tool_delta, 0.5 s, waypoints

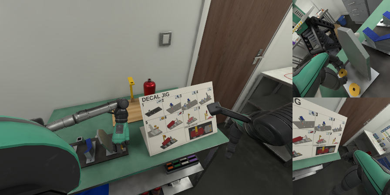R 265 347 225, 0 100 0, 50 0 87, 96, tips 15 -12 123, 21 106 124, 4 106 125, -13 107 122, -28 104 102. L -144 547 323, 0 100 -1, 3 1 100, 20, tips 16 -31 124, 24 -66 125, 5 -66 125, -10 -43 56, -22 -42 51. Base. Head 30 34. Camera 584, -1 60 80, 100 2 0

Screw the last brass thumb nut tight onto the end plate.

Rt500500500 L501500499500500435513t500508500i500493500m500493500r500501502l501501502 B500500500
